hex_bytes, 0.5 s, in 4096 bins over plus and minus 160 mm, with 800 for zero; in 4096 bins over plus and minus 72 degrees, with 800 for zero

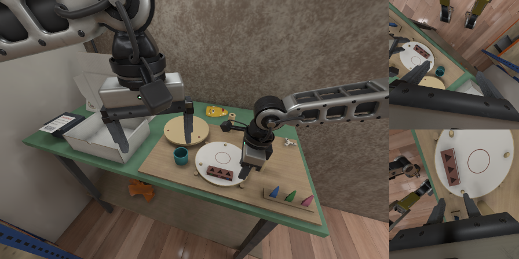R 151 389 276, -6 100 2, 30 0 96, 44. L -73 202 207, 0 100 0, -98 0 -21, 110. Base. Camera 483, 0 64 77, 100 0 0

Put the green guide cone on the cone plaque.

24C76F6E67FF7CB8029AA800800800800800800000800800800
